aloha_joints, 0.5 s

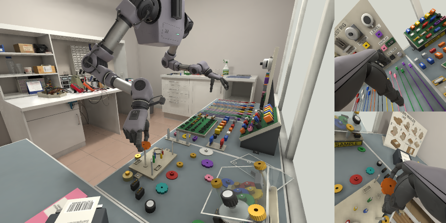R joints -39 26 112 -19 -65 97, 238 -470 97, 9 3 -100, 34 -94 0, 30, tips 14 16 109, 24 77 111, 5 45 62, -12 43 56, -28 40 51. L joints -46 20 133 -4 -36 23, 289 320 189, 24 0 -97, -97 0 -24, 96, tips 15 12 123, 26 -105 124, 5 -106 125, -16 -106 122, -40 -102 103. Torso joints 575. Base. Camera 576 -824 391, -52 80 -31, 84 54 -1
[-0.808, 0.356, 2.314, -0.072, -0.626, 0.407, 1.00, 0.015, 0.012, 0.123, 0.026, -0.105, 0.124, 0.005, -0.106, 0.125, -0.016, -0.106, 0.122, -0.040, -0.102, 0.103, -0.680, 0.460, 1.951, -0.324, -1.131, 1.699, 0.31, 0.014, 0.016, 0.109, 0.024, 0.077, 0.111, 0.005, 0.045, 0.062, -0.012, 0.043, 0.056, -0.028, 0.040, 0.051, 0.575, 0.000, 0.000, 0.000]

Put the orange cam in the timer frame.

[-0.808, 0.356, 2.314, -0.072, -0.626, 0.407, 1.00, 0.015, 0.012, 0.123, 0.026, -0.105, 0.124, 0.005, -0.106, 0.125, -0.016, -0.106, 0.122, -0.040, -0.102, 0.103, -0.667, 0.433, 1.908, -0.345, -1.096, 1.692, 0.15, 0.016, 0.021, 0.109, 0.024, 0.071, 0.109, 0.005, 0.045, 0.062, -0.012, 0.043, 0.056, -0.028, 0.040, 0.051, 0.575, 0.000, 0.000, 0.000]
